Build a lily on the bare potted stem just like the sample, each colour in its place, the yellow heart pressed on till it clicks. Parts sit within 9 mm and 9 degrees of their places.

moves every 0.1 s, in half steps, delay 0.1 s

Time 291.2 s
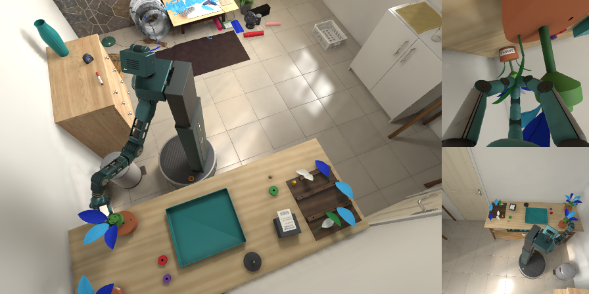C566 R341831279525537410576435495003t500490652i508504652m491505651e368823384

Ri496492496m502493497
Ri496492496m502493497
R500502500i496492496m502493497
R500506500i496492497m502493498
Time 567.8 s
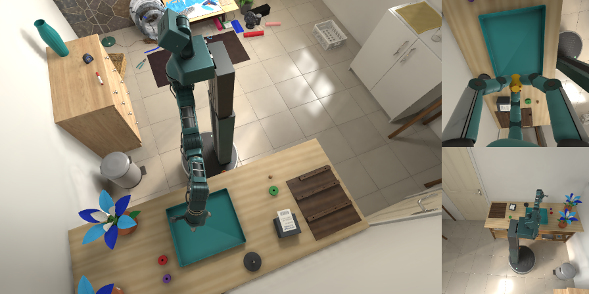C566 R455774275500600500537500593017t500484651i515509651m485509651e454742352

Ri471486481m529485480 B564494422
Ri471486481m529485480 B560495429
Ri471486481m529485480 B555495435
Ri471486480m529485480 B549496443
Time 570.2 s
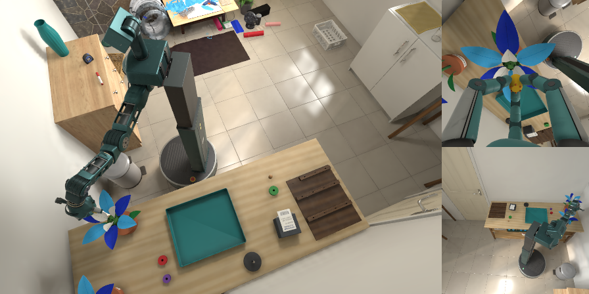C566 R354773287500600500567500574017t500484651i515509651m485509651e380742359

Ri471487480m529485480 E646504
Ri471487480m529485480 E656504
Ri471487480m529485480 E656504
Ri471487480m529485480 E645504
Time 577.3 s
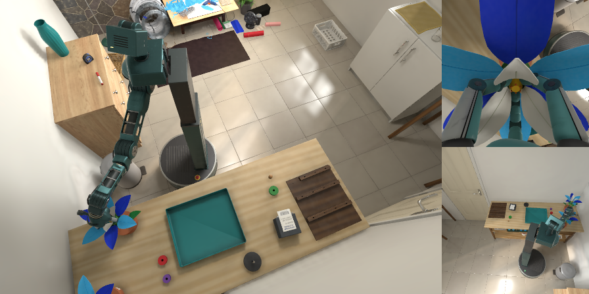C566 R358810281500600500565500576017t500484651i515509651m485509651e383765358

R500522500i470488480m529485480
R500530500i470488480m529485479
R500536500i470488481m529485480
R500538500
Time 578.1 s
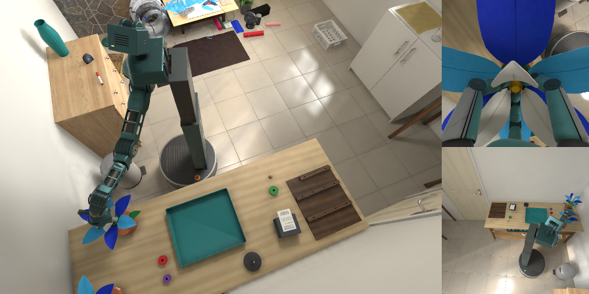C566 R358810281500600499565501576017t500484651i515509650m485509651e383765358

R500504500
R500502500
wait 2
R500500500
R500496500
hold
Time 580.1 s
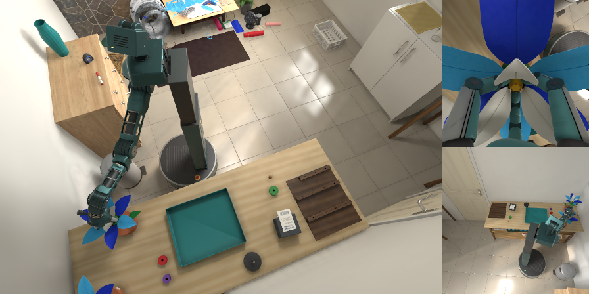C566 R358809281500600500565500576025t500480651i518511651m482511651e383764358

R500464500t500497501i502501501
R500462500t500497501m498501501
R497460503t500498501
R493452504500502500500
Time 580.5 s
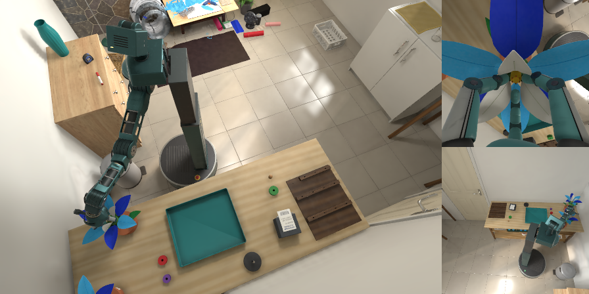C566 R357801281500600500565500576029t500477652i520511652m480512652e382761357

R486444508498504501500t500499501i501501501
R477438515498504499500
R462434521499502496500t500499500
R443430526502500493500
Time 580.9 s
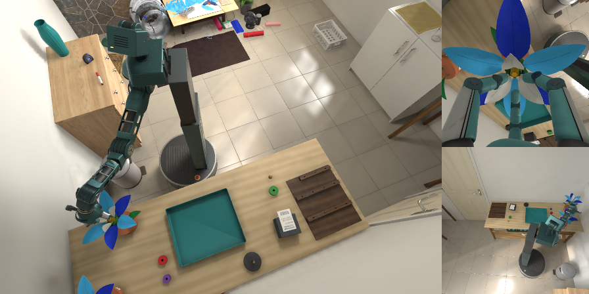C566 R353788284501600499566500575031t500476653i521512653m480512652e379756357

R427438529502498493500
R419452531503498495500
R421468530502498499500
R428478526499498504500
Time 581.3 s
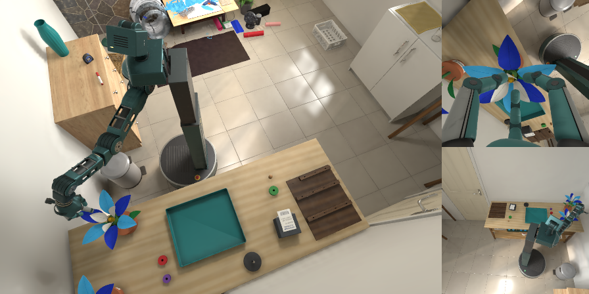C566 R336777290504600500565497576031t500476652i521512653m480512652e368747359

R439486521500498506500
R452488515500498506500
R468492511
R485496506
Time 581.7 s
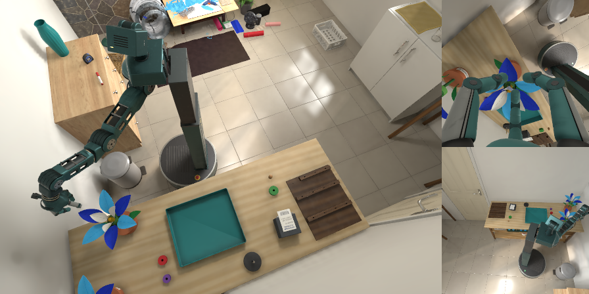C566 R326775294500600500564500577031t500476652i521512653m480512652e363745361

hold
hold
hold
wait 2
R501502502
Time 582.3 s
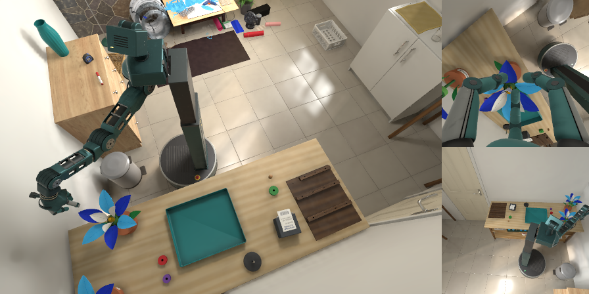C566 R325774294500600500564500577031t500476652i521512653m480512652e362745361

hold
hold
hold
hold
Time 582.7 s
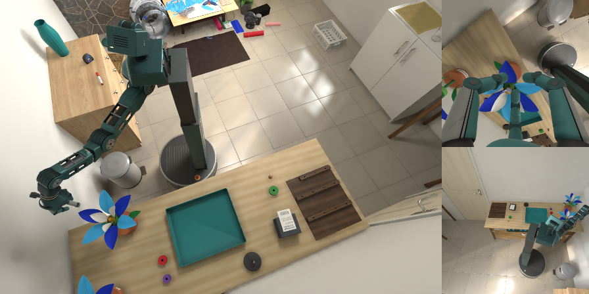C566 R325775294500600500564500577031t500476652i521512653m480512652e362746361

hold
hold
hold
hold
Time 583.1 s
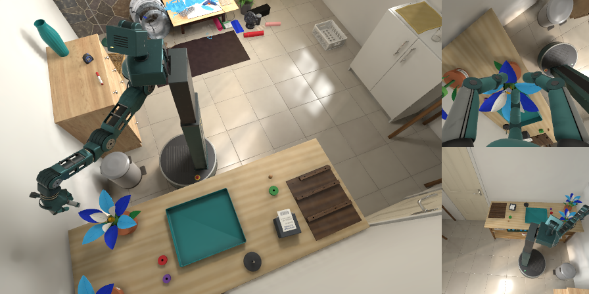C566 R325775294500600500564500577031t500476652i521512653m480512652e362746361

hold
hold
hold
hold
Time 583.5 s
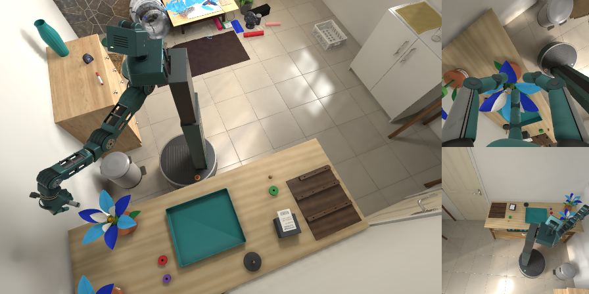C566 R325775294500600500564500577031t500476652i521512653m480512652e362746361

done
